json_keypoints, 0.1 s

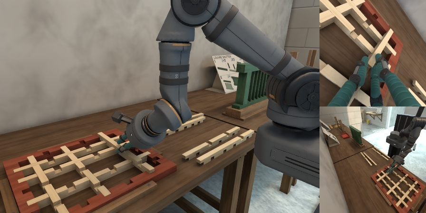R 515 334 43, 78 0 -63, 63 -1 78, 21. Base. Camera -51 684 397, 70 -64 -31, -67 -74 1
{"arm": {"points": [421.3, 334.6, 118.6, 501.8, 334.5, 27.3, 527.6, 334.1, 59.2]}, "base": [0.0, 0.0, 0.000]}

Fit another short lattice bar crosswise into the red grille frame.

{"arm": {"points": [421.5, 334.2, 116.6, 505.5, 334.3, 29.7, 523.9, 334.0, 52.4]}}
